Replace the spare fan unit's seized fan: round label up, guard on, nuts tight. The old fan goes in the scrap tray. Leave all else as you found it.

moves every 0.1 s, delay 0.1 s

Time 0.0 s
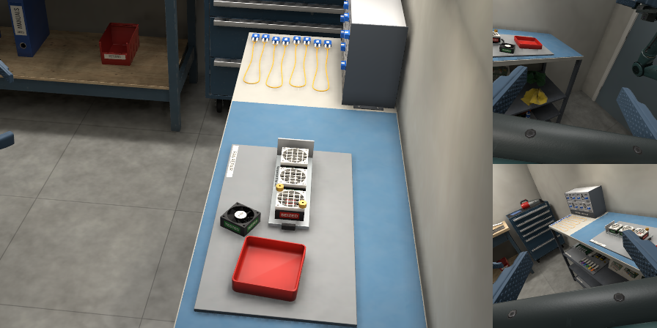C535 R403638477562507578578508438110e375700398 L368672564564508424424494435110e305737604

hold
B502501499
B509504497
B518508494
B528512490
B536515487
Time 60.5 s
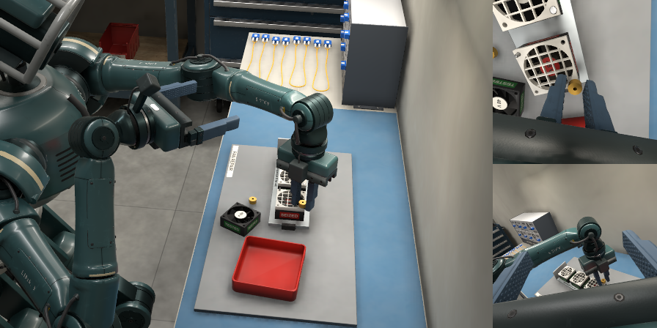C535 R491638494579507561560508421110e445700424 L535714520499600500576501435021e482669573

L500500500500556500500
L501500500499555500500
L501500500499556500500
L500500500499556500500
L500500500499556500500
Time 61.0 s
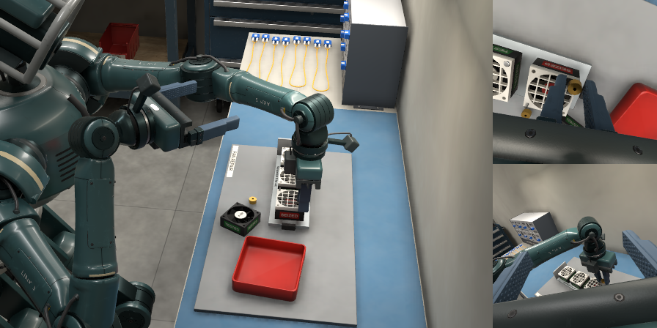C535 R491638494579507561560508421110e445700424 L535714520499600500487500401021e482669572

L500500501499556500500
L500500500499556500500
L500500500500556499500
L500500500500556499500
L500500500499555500500
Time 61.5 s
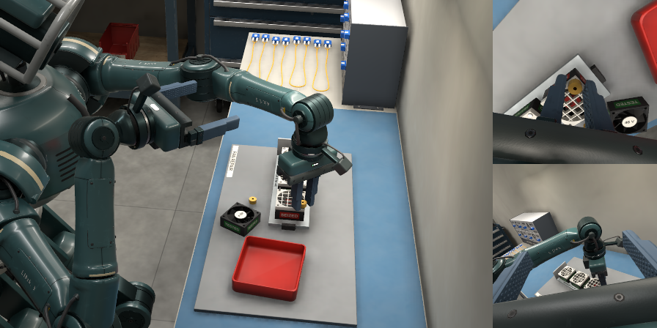C535 R491638494579507561560508421110e445700424 L535714520499600500409499458021e482669573

L500500500499556501500
L500500500500556500500
L500500500500556500500
L500500500499556500500
L500500500499555500500
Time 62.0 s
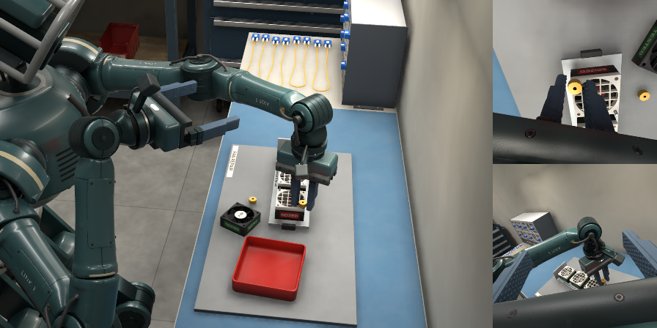C535 R491638494579507561560508421110e445700424 L535714521499600501416499554021e482669573

L500500500499556500500
L500500500500556500500
L500500500500556500500
L500500500500556500500
L500500500499554500500
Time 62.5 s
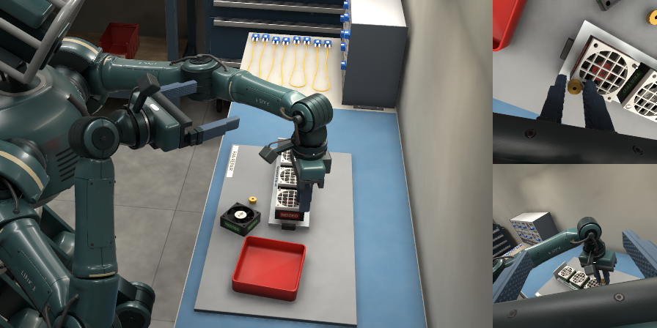C535 R491638494579507561560508421110e445700424 L535714520499600500499500600021e482669573

L500500500499542500500
L500500500500528500500
L500500500500514500500
hold
L500500500
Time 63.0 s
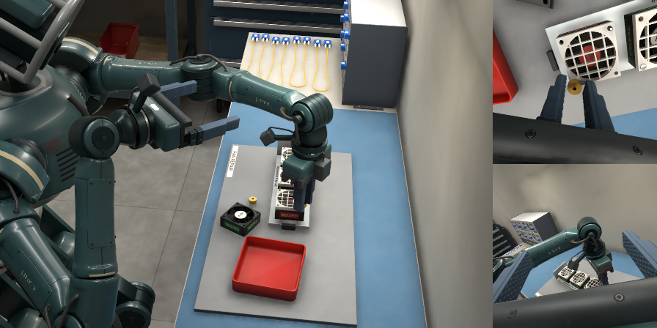C535 R491638494579507561560508421110e445700424 L535714520499600500560500580021e482669573

hold
L500501499500499500478
L500501499500497500500
L500501499500491500500
L500500499501474500500
